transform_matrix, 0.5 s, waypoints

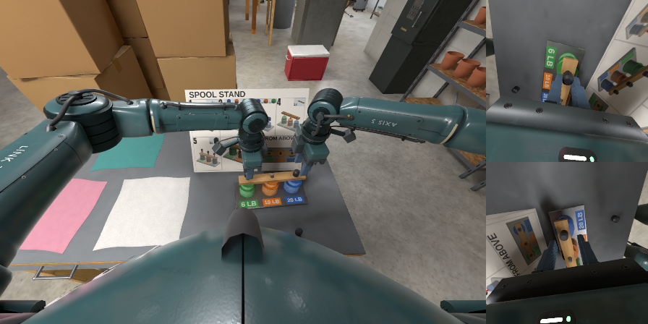R 456 -177 948, 1 1 -100, -99 -12 -1, 39. L 448 -19 927, 0 0 -100, 99 10 0, 19. Base. Head 0 50. Camera 106 0 1389, 64 0 -77, 0 -100 0
right matrix: 0.124 -0.992 0.011 0.456 -0.992 -0.124 0.006 -0.177 -0.004 -0.012 -1.000 0.948; gripper: 0.039
left matrix: -0.103 0.995 -0.001 0.448 0.995 0.103 0.004 -0.019 0.004 -0.001 -1.000 0.927; gripper: 0.019
base: 0.000 0.000 0.000
head: 0.000 0.879

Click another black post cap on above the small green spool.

right matrix: 0.394 -0.919 0.011 0.426 -0.919 -0.394 0.003 -0.182 0.002 -0.012 -1.000 0.948
left matrix: -0.103 0.995 0.000 0.448 0.995 0.103 0.004 -0.019 0.004 0.000 -1.000 0.917; gripper: 0.000
head: 0.000 0.876
